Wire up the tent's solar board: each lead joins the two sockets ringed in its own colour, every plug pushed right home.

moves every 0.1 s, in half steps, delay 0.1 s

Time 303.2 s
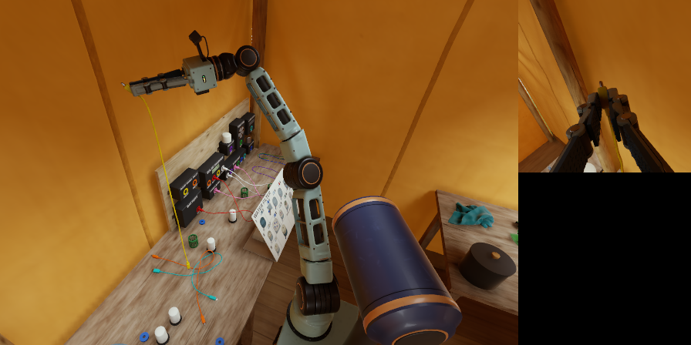C538 R429562408410515460460500592012e538619403

hold
hold
hold
hold
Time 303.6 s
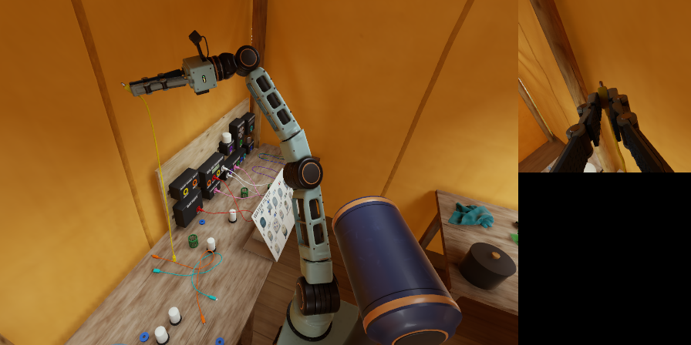C538 R429562408410515460460500592012e538619403

hold
hold
hold
hold
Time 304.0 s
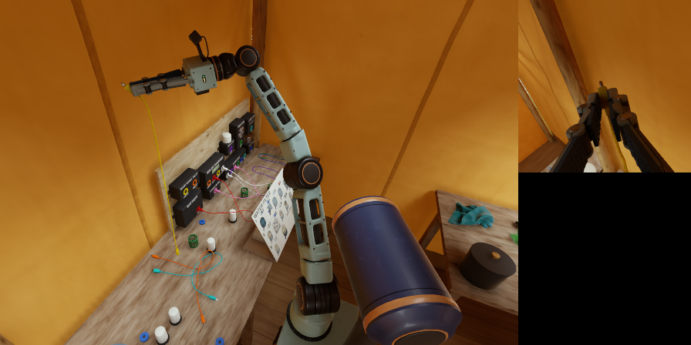C538 R429562408410515460460500592012e538619403

hold
hold
hold
hold
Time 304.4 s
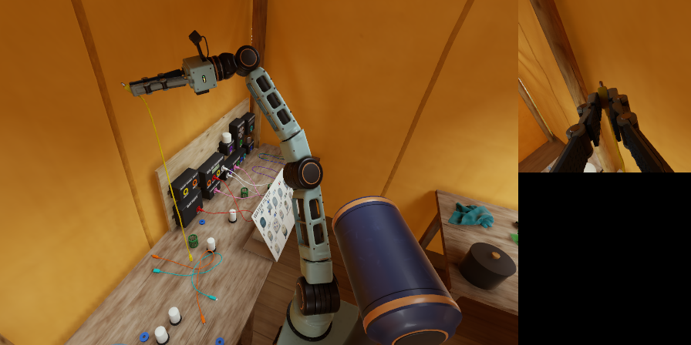C538 R429562408410515460460500592012e538619403

hold
hold
hold
hold
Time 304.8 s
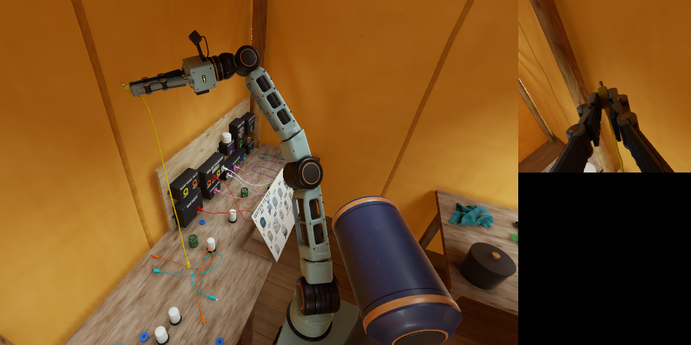C538 R429562408410515460460500592012e538619403

hold
hold
hold
hold
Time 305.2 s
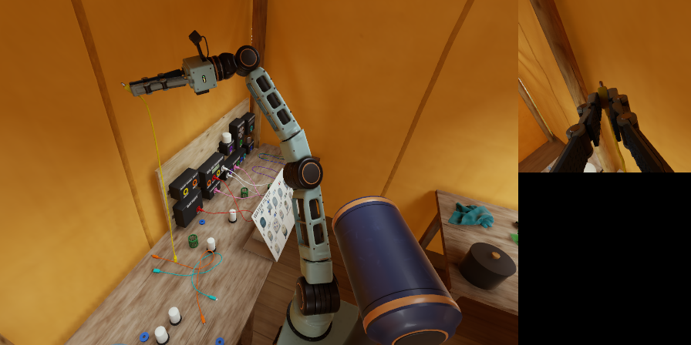C538 R429562408410515460460500592012e538619403

hold
hold
hold
hold
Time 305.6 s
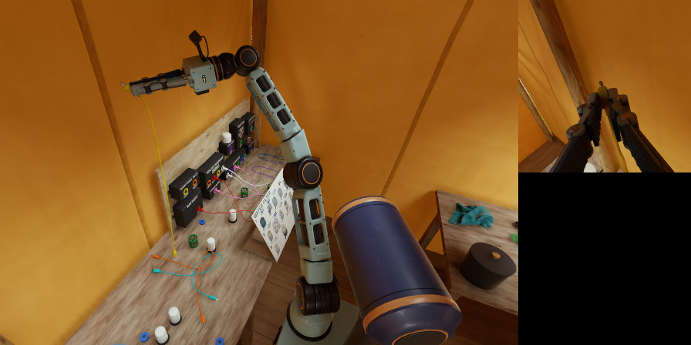C538 R429562408410515460460500592012e538619403

hold
hold
hold
hold
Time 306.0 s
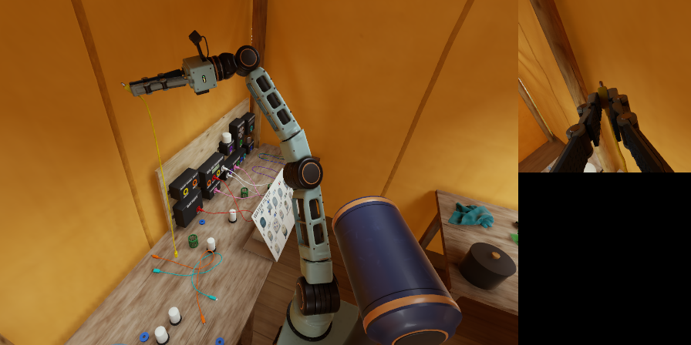C538 R429562408410515460460500592012e538619403

hold
hold
hold
hold
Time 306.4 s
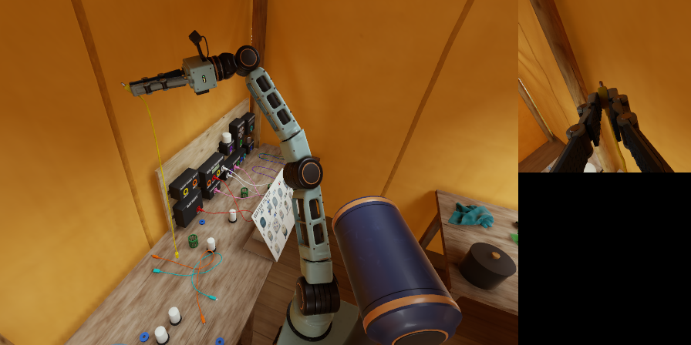C538 R429562408410515460460500592012e538619403

hold
hold
hold
hold
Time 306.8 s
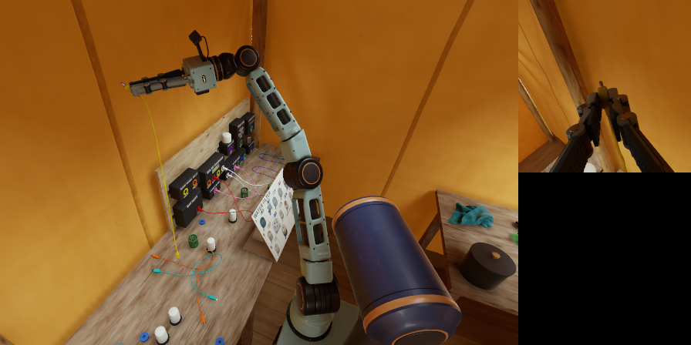C538 R429562408410515460460500592012e538619403

hold
hold
hold
hold
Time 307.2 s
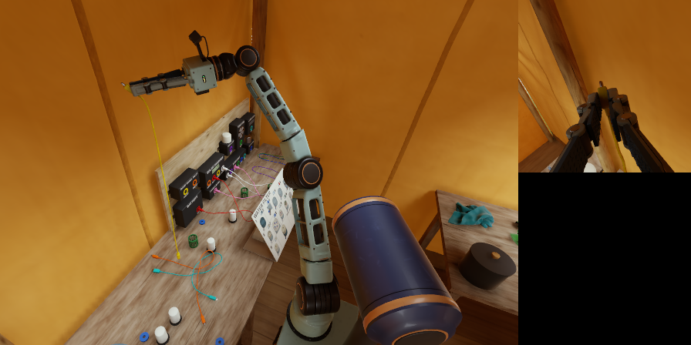C538 R429562408410515460460500592012e538619403

hold
hold
hold
hold
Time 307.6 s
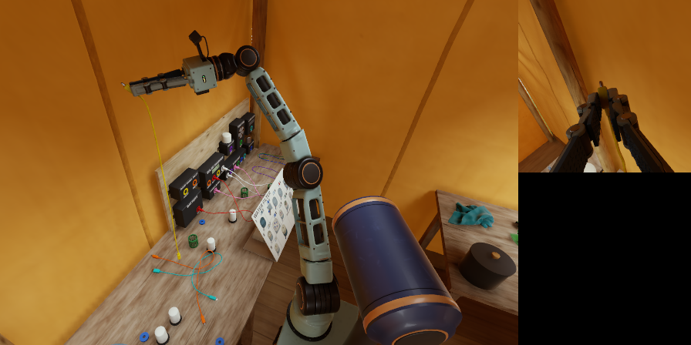C538 R429562408410515460460500592012e538619403

hold
hold
hold
hold
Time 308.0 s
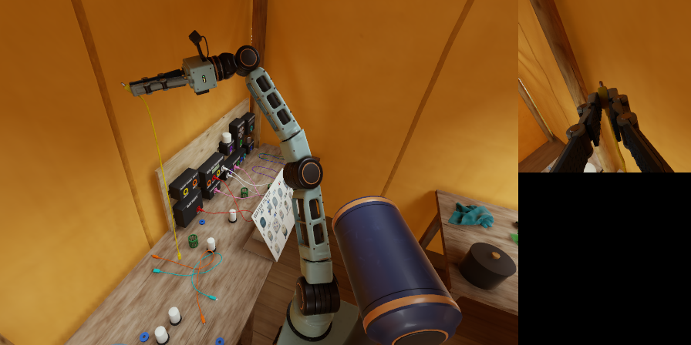C538 R429562408410515460460500592012e538619403

hold
hold
hold
hold
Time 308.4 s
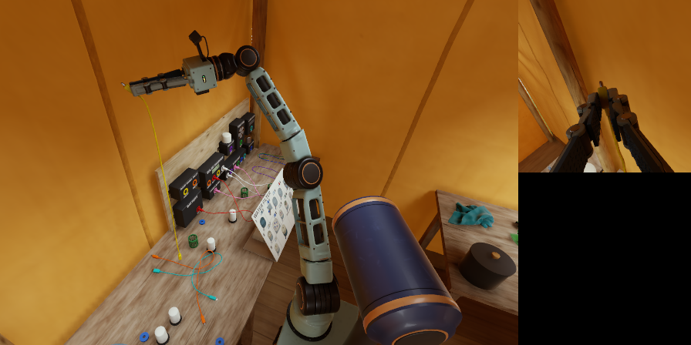C538 R429562408410515460460500592012e538619403

hold
hold
hold
hold
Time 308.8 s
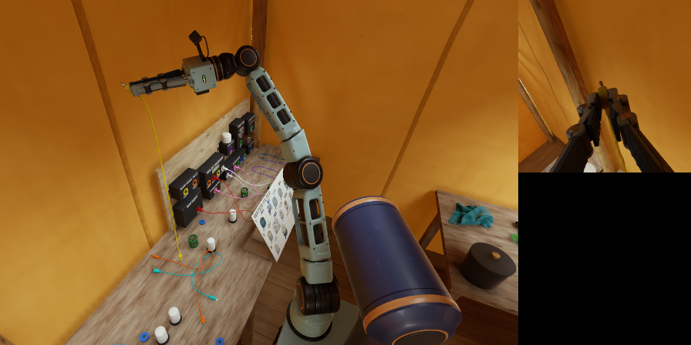C538 R429562408410515460460500592012e538619403

hold
hold
hold
hold
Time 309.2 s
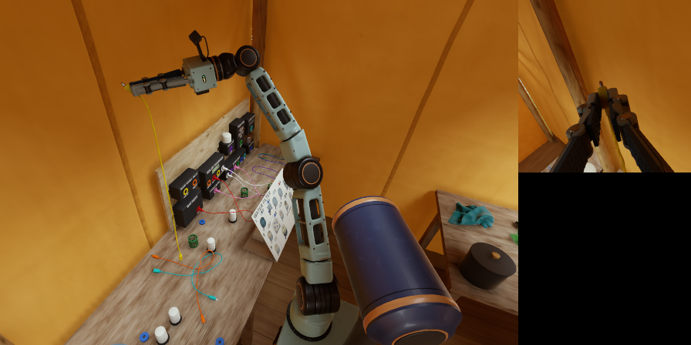C538 R429562408410515460460500592012e538619403

hold
R516522504501498496500
R531546507504496489500
R550570514506496485500
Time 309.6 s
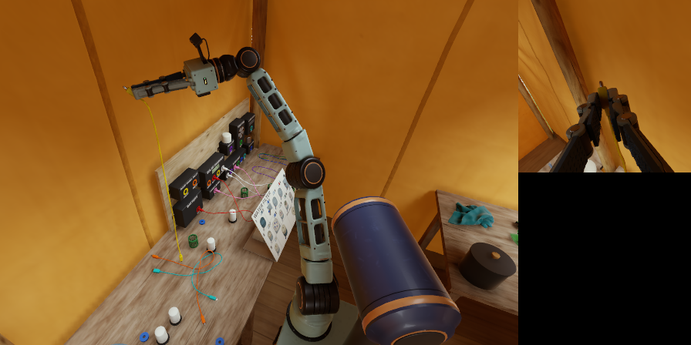C538 R431565408410518460459500591012e540620404

R559588513509494482500
R565598515510492478500
R567602516511492476500e561522520
R565602515511492476500e556522516
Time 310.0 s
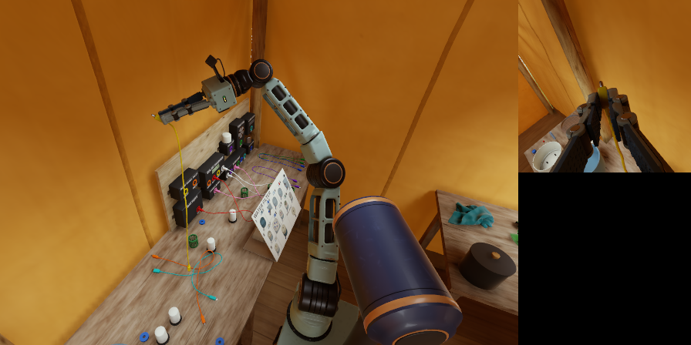C538 R444584412415532458456500590012e556623409

R565602515511492476500e553520511
R565600513511492476500e552520509
R565602515513494477500e551520506
R563602521513494477500
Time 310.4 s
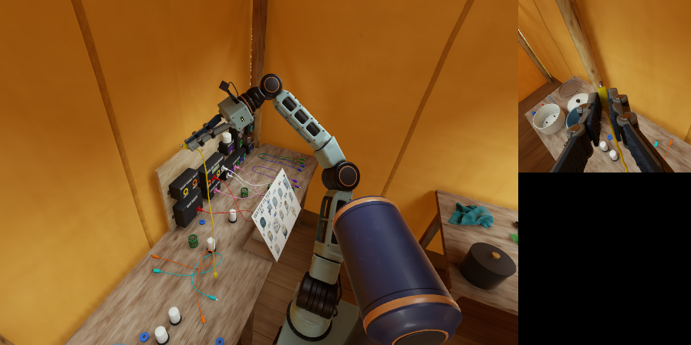C538 R458607415424549458451500587012e570628412

R560602528513494477500
R551600540510498478500
R543600552509504482500
R531594567507510486500
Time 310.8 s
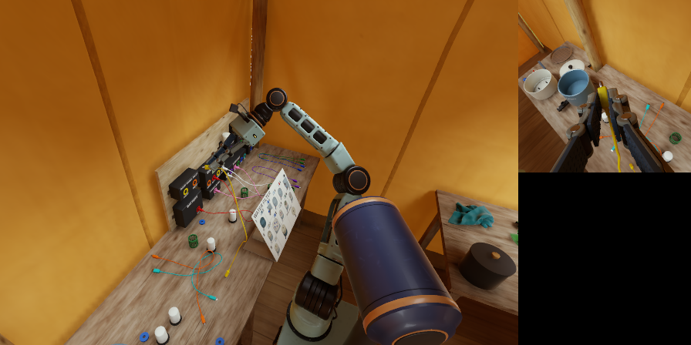C538 R470629423433563461450500586012e580633413

R521588580507516488500
R507580592506522489500
R496570599503526491500
R488562602503528492500
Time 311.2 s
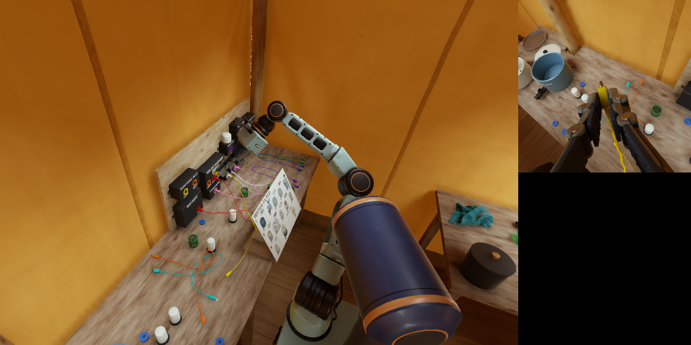C538 R473648441434570472461500592012e584637414

R482558606503528492500e476510519
R480556606505528493500e470512523
R478558605505530493500
R476564600503530492500
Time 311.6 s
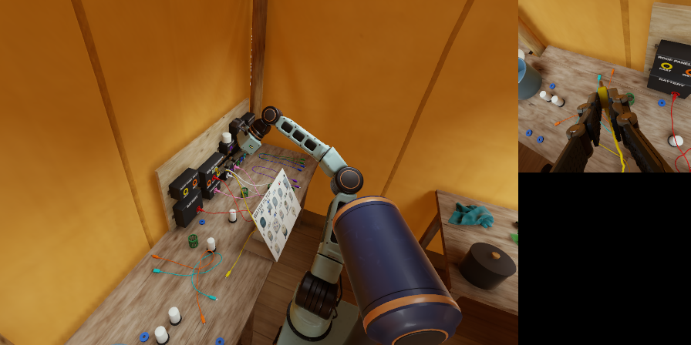C538 R469661464434574486480501598012e579639419

R472572592503528492500
R466582579502528494500
R462590567502530494500
R459598547500530494500e477516515
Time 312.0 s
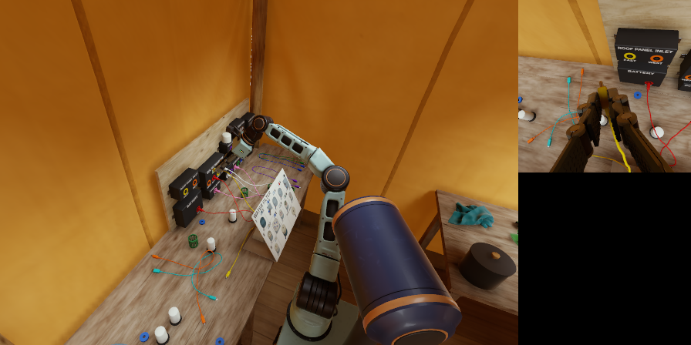C538 R463678483437578500501501600012e571643423

R453606530500528494500e478514513
R449610511500528494500e476506508
R449606498500528494500
R447604493500526496500
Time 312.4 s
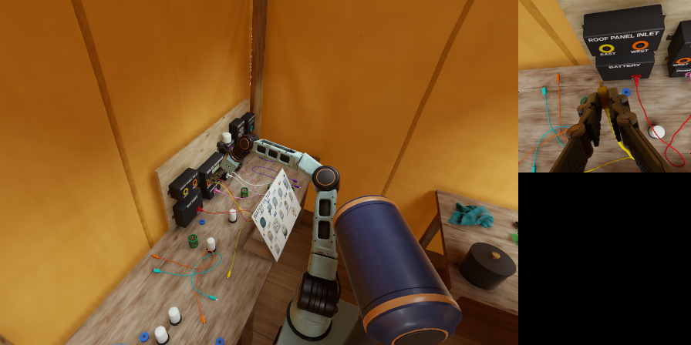C538 R453701488443581512522501598012e565646427

R443602494500524496500
R435590502499520497500
R430570510501514498500
R438544518501508498500e432534516
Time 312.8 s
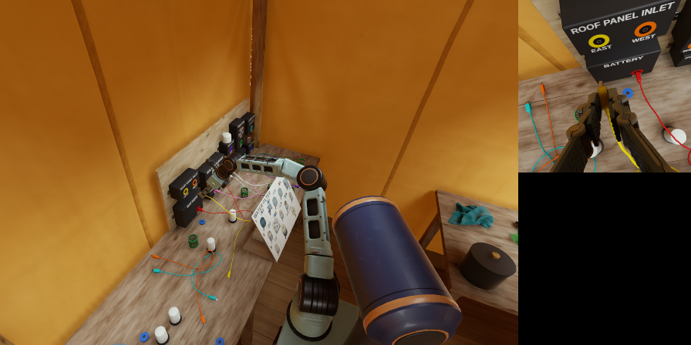C538 R441722488448583520537501593012e553647428

R449524517
R471508510
hold
hold
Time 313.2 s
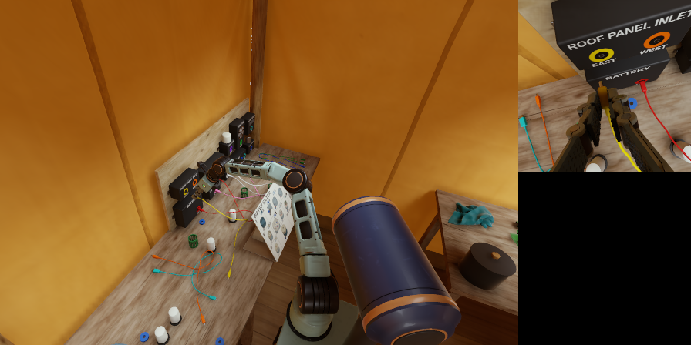C538 R432727491449583522539500592012e542653431

hold
hold
hold
R493498508
R483498517
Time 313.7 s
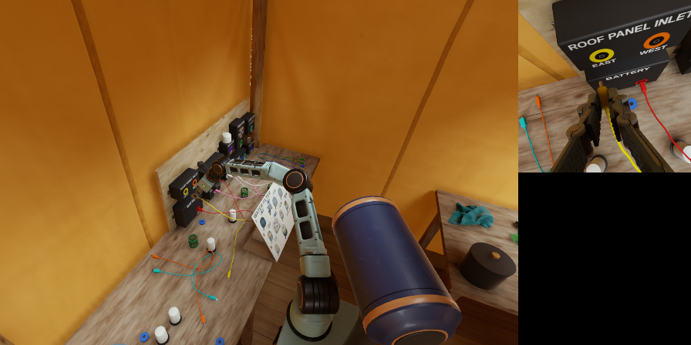C538 R432727491449583522539500592012e542653431

R480498520500502500500
R480500518
R484500513
R484500509
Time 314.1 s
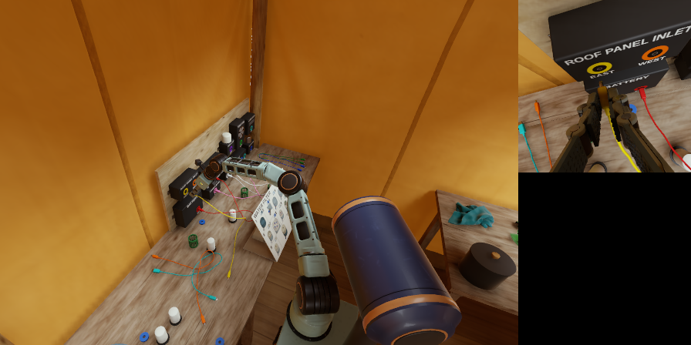C538 R428726495449583522540500592012e537656431

R485500507
R485500505
R487500506
R489498507
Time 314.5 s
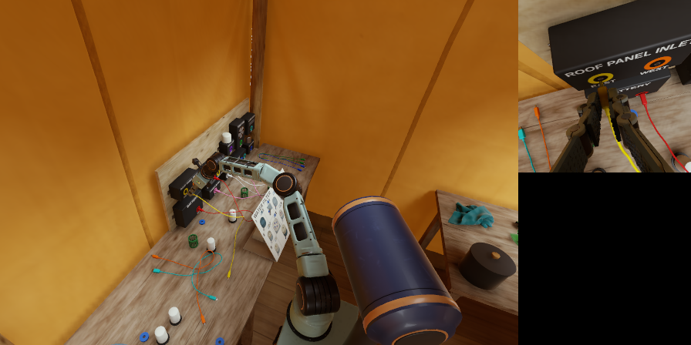C538 R425726496449583522540500592012e533658432

R488498504
R485500505
R483498506
R482498508
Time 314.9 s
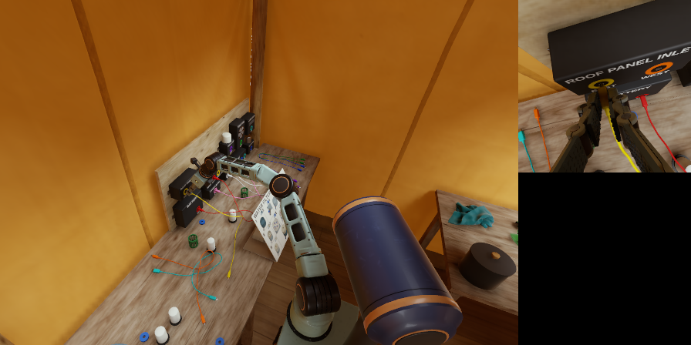C538 R423726497450584522540500592012e530660431

hold
hold
hold
R495498502
R500500500501500503523
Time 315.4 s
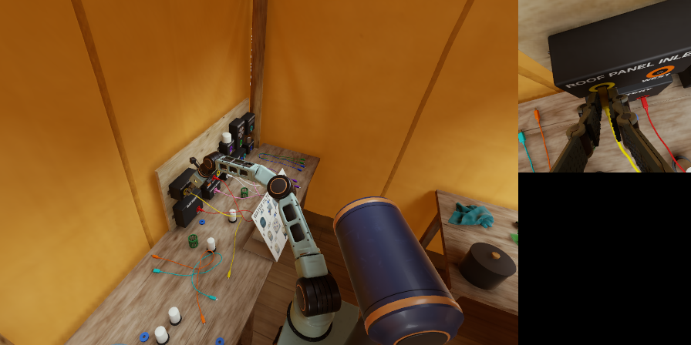C538 R422726498450584521540500592012e528661431

R502500501
hold
hold
hold
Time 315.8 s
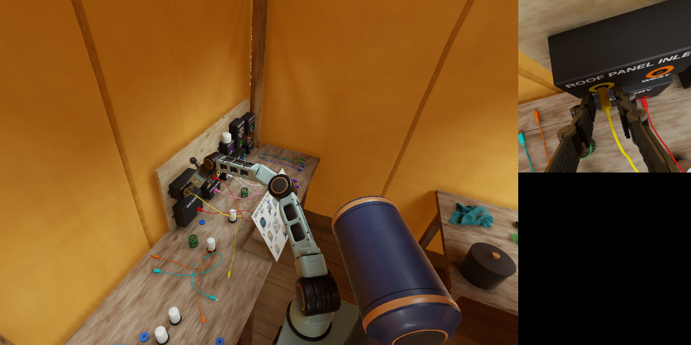C538 R422726498449583522540500592034e529660431

hold
R501498496
R514488484
R529486468500498500500
R549508443500490500500e575466500
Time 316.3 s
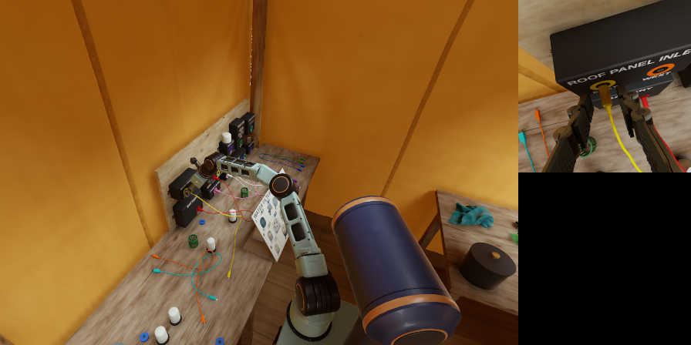C538 R423726496449583522540500592035e531658431

R563540423500478500500
R566560414498458499500
R562564412497440497500
R558564419498430495500
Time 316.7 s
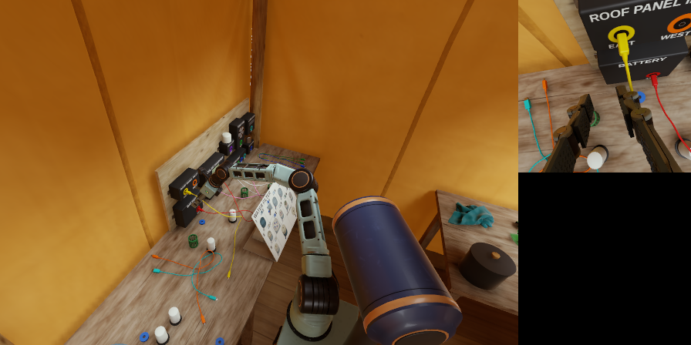C538 R436732481446583514524499597035e550654432

R556562423500424496500e555586525
R554558424500424496500
R553558426500422496500
R550556429500422496500
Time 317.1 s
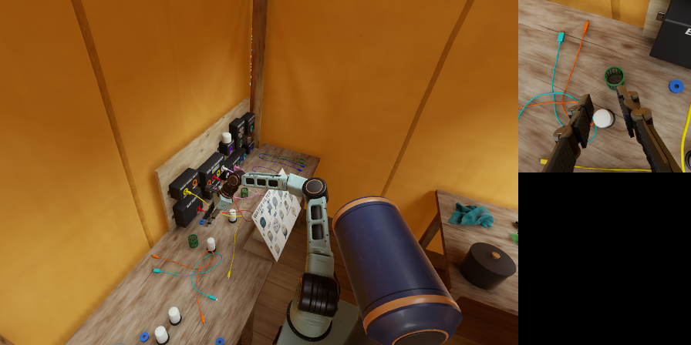C538 R449745464450585485471499596035e562669436

R551556431500424496500e492558510
R552556430501424496500
R553558426503424497500
R557562421503426497500
